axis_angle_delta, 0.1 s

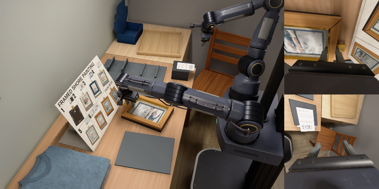R 354 -395 278, 15 -57 -81, 21 -78 59, 76. L 661 64 41, -5 -31 -95, 99 -15 0, 24. Base. Camera 257 1134 1080, 23 -73 -65, -95 -31 1

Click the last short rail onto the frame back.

right position: 0.0 0.0 0.0; rotation: -0.10 0.96 -0.26 0.1
left position: 0.0 -0.2 -1.2; rotation: 0.75 -0.55 -0.37 0.2; gripper: 0.0
base: 0.0 0.0 0.0
